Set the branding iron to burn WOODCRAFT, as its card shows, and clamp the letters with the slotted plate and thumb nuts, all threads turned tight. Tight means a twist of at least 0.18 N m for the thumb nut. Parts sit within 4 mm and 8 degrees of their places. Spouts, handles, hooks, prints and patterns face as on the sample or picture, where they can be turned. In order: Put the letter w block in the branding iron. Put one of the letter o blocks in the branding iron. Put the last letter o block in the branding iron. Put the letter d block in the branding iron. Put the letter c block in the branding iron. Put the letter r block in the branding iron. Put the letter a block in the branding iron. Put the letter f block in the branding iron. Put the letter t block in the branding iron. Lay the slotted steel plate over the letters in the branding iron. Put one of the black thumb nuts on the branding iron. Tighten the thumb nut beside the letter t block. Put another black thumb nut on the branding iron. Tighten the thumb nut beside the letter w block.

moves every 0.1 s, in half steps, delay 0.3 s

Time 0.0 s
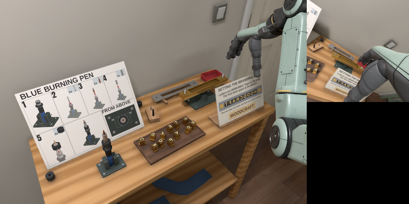C539 R578603428500600500460500592115t519487648i527625649m505626650r484626645e585605342

hold
B504500498
B514500492
B528500484
B540499478
B547499474
R502504505 B549499474
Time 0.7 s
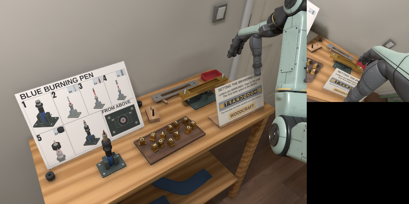C539 R580602433500600500462500593115t519487648i527625649m505626650r484626645e585605347

B548499474
B542499477
B532499482
R499498497 B520500489
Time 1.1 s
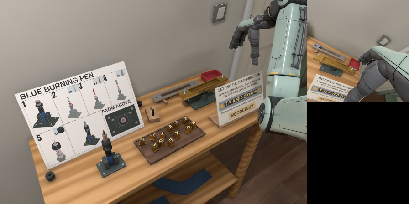C539 R588603453500600500470500595115t519487648i527625649m505626650r484626645e585605367

R498496495
hold
hold
hold
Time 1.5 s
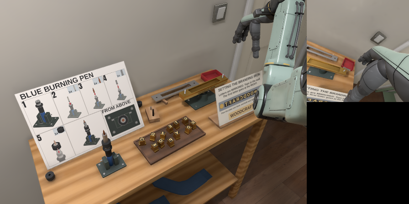C539 R591603463500600499474501596115t519487648i527625649m505626650r484626645e586605376

hold
hold
hold
hold
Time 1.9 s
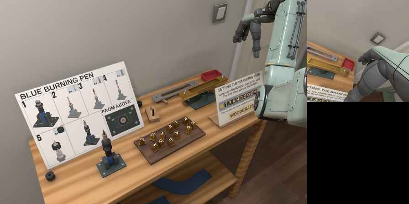C539 R591603462500600500474500596115t519487648i527625649m505626650r484626645e586605375

hold
Ri498500500m500489500r500496501
Ri496500500m500459491r500473498
Ri494500499m501436465r501433476
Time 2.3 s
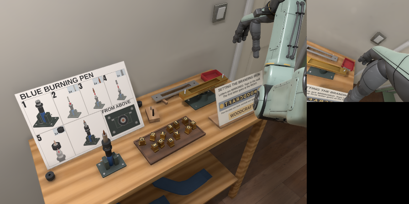C539 R591603461500600500474500596115t519487648i527625649m505626650r484626645e585605375

Ri494500499m503445447r502432446
Ri497501500m501473458r503460441
Ri498501500m501493477r502490462
Rm501499490
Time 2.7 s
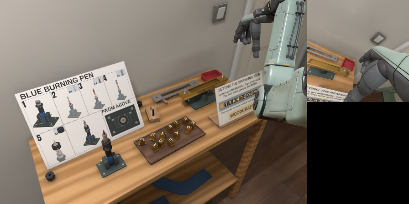C539 R591603461500600500474500596086t519487647i522624649m506560615r485558619e585605375

Rr500500496
R497502497t500502501i500498501
R487504484t500506501i500495501r500500499
R474510469t500509501i500491501
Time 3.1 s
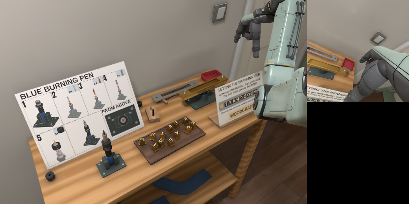C539 R591603462500600500474500596083t520487647i520625648m508553590r487548581e585605375

R457518453t500511501i500491501
R444522442t500509500i500491499
R441526434t500506500i500491499
R438528430498502499500t500503498i500491499
